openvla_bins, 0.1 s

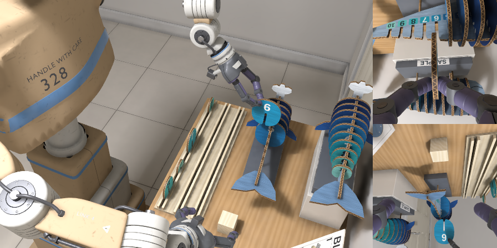R 56 218 895, 40 1 92, -84 -40 37, 89, tips 0 -53 146, 0 53 146. L 195 -65 1101, 63 71 32, 42 -66 63, 0, tips 0 9 145, 0 -8 146. Base. Camera 1007, 0 -69 -73

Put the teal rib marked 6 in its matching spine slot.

128 128 128 128 128 128 181 128 128 128 128 128 128 132 130 128 128 124 124 0 128 128 128 128 128 128 128 128 128
